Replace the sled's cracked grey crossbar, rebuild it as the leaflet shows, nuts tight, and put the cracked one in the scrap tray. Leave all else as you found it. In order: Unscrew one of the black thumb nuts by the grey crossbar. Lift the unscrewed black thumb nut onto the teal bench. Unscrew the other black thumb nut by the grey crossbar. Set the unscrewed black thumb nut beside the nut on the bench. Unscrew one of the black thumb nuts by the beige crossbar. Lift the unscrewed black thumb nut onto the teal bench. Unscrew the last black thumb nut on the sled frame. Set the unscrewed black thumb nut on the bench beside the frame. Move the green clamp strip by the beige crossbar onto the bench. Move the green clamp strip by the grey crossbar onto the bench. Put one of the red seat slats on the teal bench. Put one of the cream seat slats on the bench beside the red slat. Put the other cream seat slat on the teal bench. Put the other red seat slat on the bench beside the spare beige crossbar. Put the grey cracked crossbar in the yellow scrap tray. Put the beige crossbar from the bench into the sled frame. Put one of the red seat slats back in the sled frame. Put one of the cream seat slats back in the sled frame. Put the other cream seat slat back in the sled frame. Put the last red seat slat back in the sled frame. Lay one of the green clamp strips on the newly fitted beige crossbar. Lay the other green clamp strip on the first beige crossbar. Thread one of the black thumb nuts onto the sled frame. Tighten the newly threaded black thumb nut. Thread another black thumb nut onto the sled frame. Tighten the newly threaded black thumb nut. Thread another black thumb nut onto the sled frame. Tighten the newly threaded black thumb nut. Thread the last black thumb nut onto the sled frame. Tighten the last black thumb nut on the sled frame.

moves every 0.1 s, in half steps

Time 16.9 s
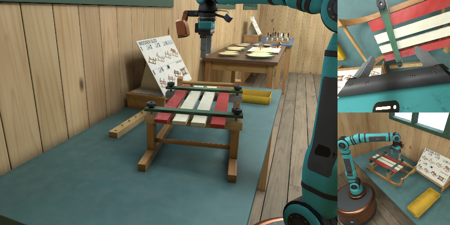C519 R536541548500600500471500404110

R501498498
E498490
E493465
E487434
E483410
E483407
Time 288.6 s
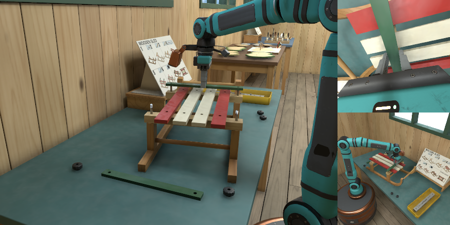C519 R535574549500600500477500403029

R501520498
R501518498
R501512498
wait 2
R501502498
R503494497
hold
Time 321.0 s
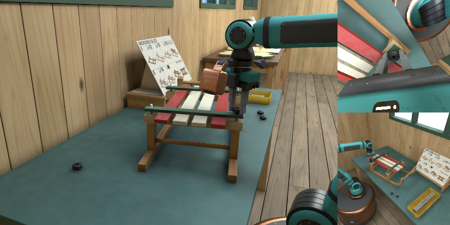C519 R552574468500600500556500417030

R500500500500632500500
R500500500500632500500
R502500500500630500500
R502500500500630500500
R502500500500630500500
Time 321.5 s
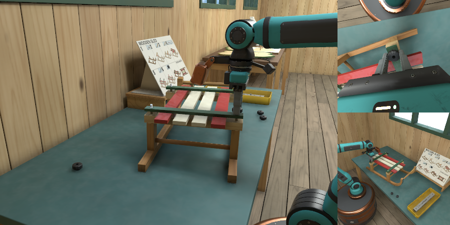C519 R552574468500600500457500410030

R502500499500632500500
R500500500500632500500
R500500500500632500500
R500500500500630500500
R502500501500630500500
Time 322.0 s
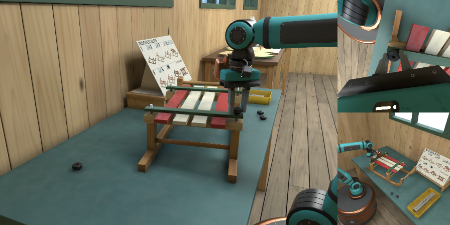C519 R552574468500600500400500492030

R502500500500630500500
R502500500500632500500
R502500499500632500500
R502500499500632500500
R500500500500630500500
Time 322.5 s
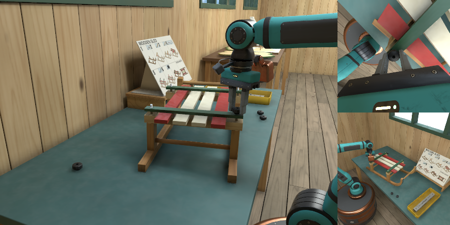C519 R552574468500600500442500582030

R502500501500630500500
R502500501500620500500
R502500500500604500500
R502500500500570500500
hold
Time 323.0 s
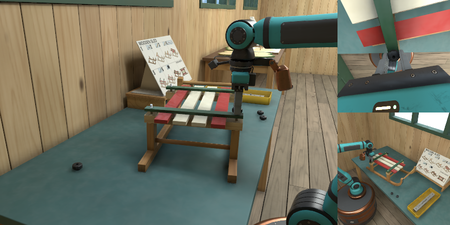C519 R552574468500600500525500597030

R502500499500510500500
hold
hold
R502500499500500500514
hold
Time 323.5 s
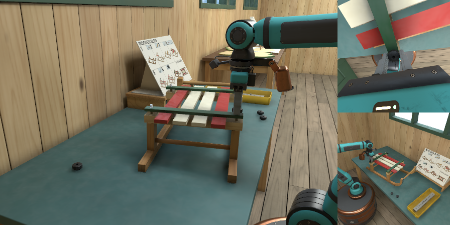C519 R552574467500600500530500595042

hold
hold
R500500500500496500500
R500500500500472500500
R500498500500442500500
R501498502500408500500
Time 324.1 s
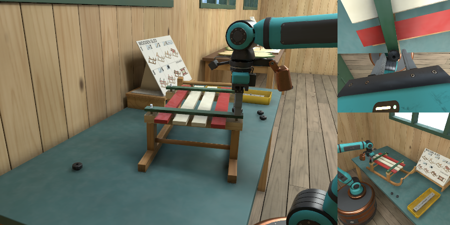C519 R552574467500600500515500599044

R500498502500386500500
R500500500500374500500
R500498500500370500500
R503498499502368501500
R502498501502368501500
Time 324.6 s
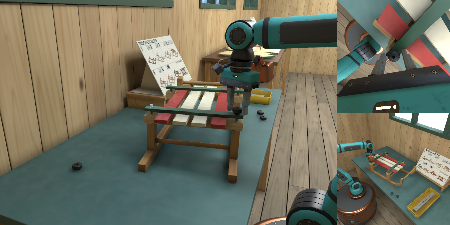C519 R552574468500600499435501576044

R501498499501368501500
R500498500500370500500
R500498500501370502500
R500500500500370502500
R502500500500370502500
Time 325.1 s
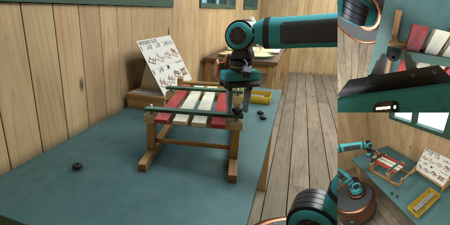C519 R552574467500600500404500472044

R502498501500368500500
R502498501500368500500
R500498500500368500500
R500498500498370501500
R500498500498370501500
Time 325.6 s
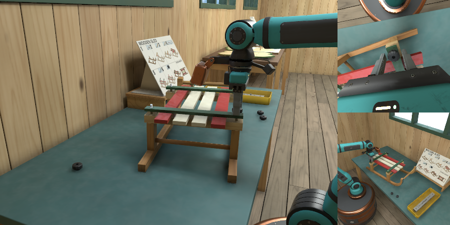C519 R552574467500600500476500403044

R500498500499370502500
R502500500500370502500
R502500500500370500500
R502498501500370500500
R499498502500380500500
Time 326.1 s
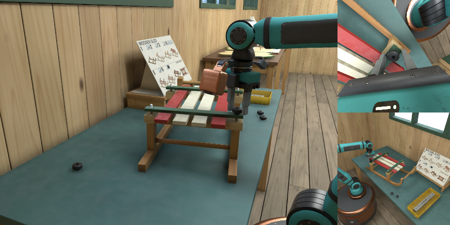C519 R552574467500600500571500429044

R500498500500396500500
R500500500500430500500
hold
R501500502499490498500
hold
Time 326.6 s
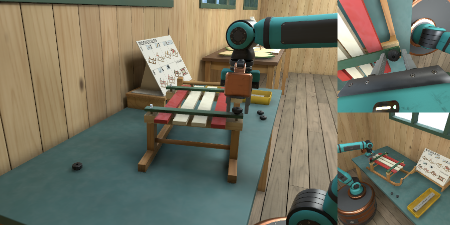C519 R552574467500600500596500473044

hold
R502498499500502500460
R502498499500500500460
R502498499500500500460
R500498500500500500490
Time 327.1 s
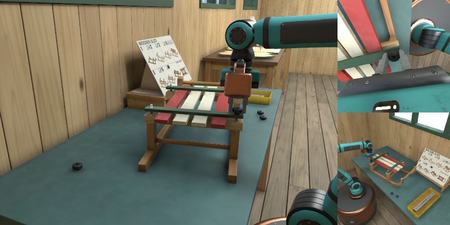C519 R552574468500600500596500473030

R500498500500502500490
R500498500500526500490
R500498500500558500500
R500498500500594500500
R500498500500614500500
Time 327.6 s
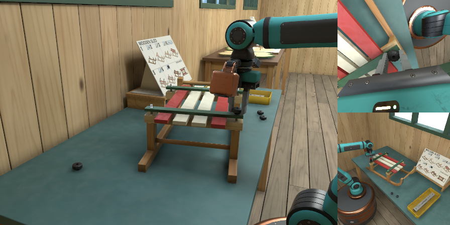C519 R552574468500600500578500437030

R500498500500626500500
R500498500500630500500
R500500500500632500500
R500500500500630500500
R500500500500630500500
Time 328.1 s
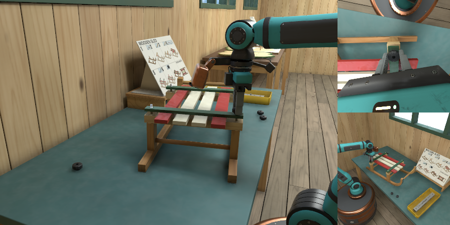C519 R552574468500600500486500401030

R500500500500630500500
R500500500500632500500
R500500500500632500500
R500500500500632500500
R500500500500630500500
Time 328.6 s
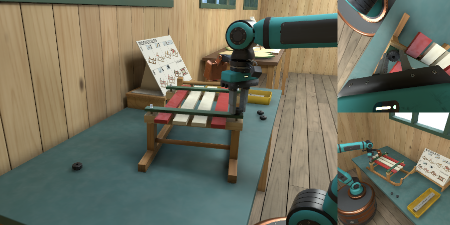C519 R552574467500600500408500462030

R500500500500630500500
R500500500500630500500
R500500500500632500500
R500500500500632500500
R500500500500630500500
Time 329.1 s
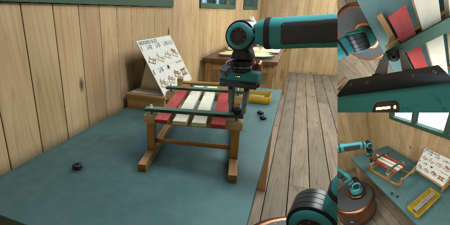C519 R552574467500600500420500560030

R500500500500630500500
R500500500499630499500
R502500501498630499500
R502500501498620499500
R502500500498604500500
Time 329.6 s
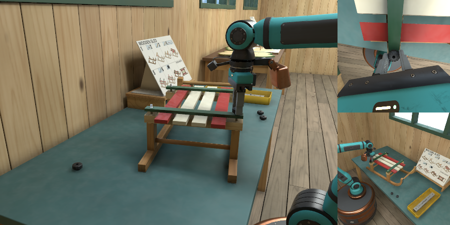C519 R552574468500600500507500600030

R502500500498570500500
R502500500498536500500
hold
hold
hold
R502500499498498501514
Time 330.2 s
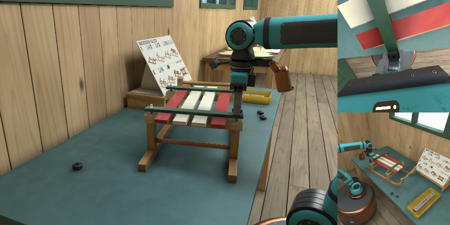C519 R552574468500600500530500595030

hold
hold
R500500500500500500500
R500498500500488500500
R500498500500458500500
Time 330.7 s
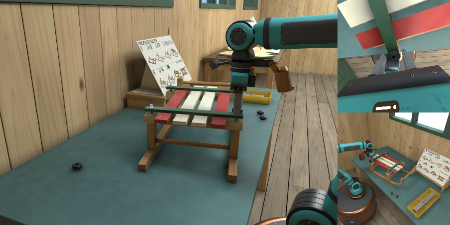C519 R552575467500600500528500596044

R500498500500424500500
R500500500500396500500
R500500500500378500500
R502498500500370500500
R502498501502368501500
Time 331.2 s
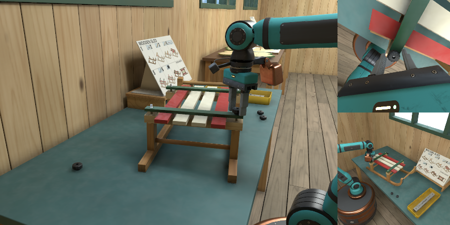C519 R552575467500600499451501587044

R502498501502370501500
R500498500502370501500
R500498500500370500500
R500498500500370500500
R500500500500368502500
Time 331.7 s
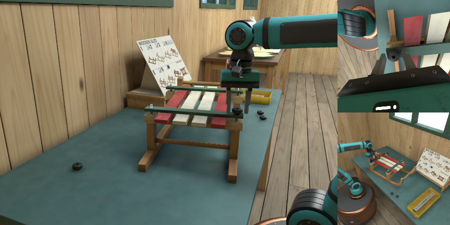C519 R552575467500600500401501513044

R502498500500368502500
R502498500500370502500
R502498501500370500500
R500500500500370500500
R500500500500368500500
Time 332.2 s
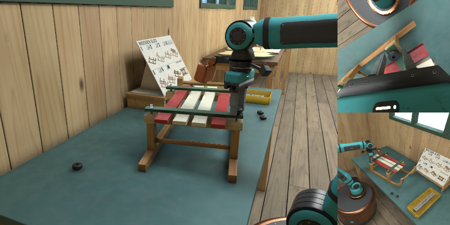C519 R552575467500600500447500415044

R500498500498370501500
R500498500498370501500
R502498500498370502500
R502498500500368502500
R502498501500368500500
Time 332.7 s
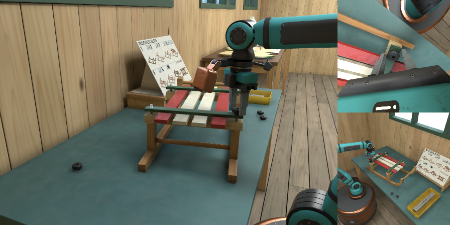C519 R552574467500600500536500407044

R500498500500374500500
R499500502500388500500
R501500502500412500500
R501500502499448498500
hold
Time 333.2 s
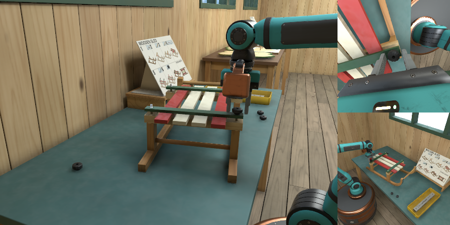C519 R552574468500600500596500471044

R500498500
hold
hold
R500498500500500500460
R500498500500500500460
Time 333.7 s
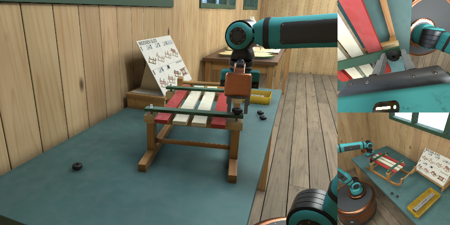C519 R552574467500600500596500473031

R500500500500500500460
hold
R500500500500512500500
R500500500500542500500
R500500500500576500500
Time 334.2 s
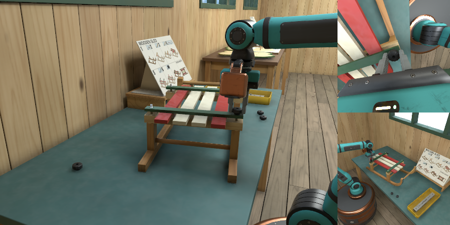C519 R552574467500600500591500458030

R500500500500606500500
R500500500500622500500
R501500502500628500500
R502500501500630500500
R502500501500630500500
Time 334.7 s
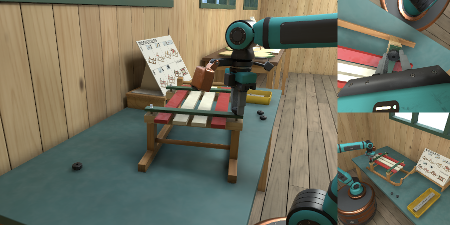C519 R552574468500600500517500402030

R502500501500632500500
R502500500500632500500
R502500500500632500500
R502500499500630500500
R502500499500630500500
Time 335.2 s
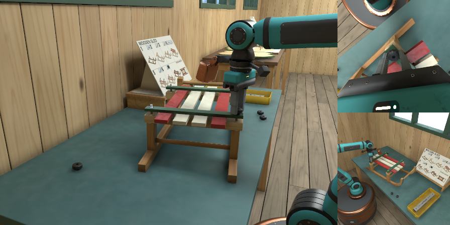C519 R552574468500600500424500435030

R501500499500630500500
R500500500500630500500
R500500500500632500500
R500500500500632500500
R500500500500632500500
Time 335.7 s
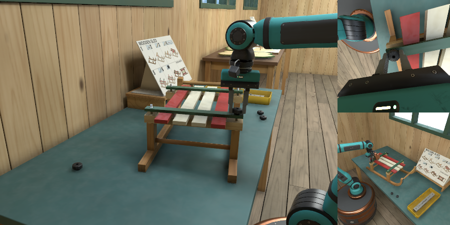C519 R552574468500600500403500523030

R500502500500630500500
R500502500500630500500
R500502500500630500500
R500502500500632500500
R500502500500626500500
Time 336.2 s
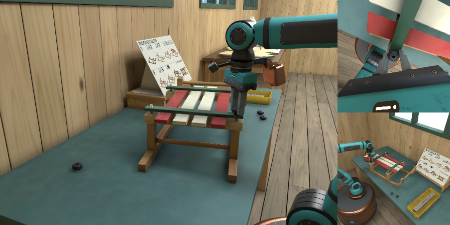C519 R552575468500600500480500598030

R500502500500614500500
R500502500500588500500
R500502500500552500500
hold
hold
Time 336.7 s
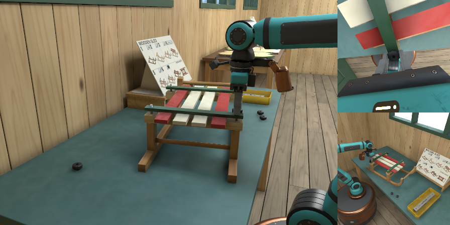C519 R552575468500600500530500595030

hold
R500502500500500500518
hold
hold
hold
hold
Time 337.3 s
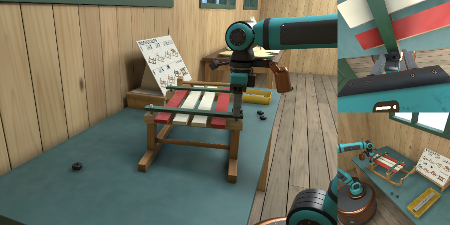C519 R552575467500600500530500595048

R502486499
R500474500
R492464500500498500500
R479464500
R449470497500490500500
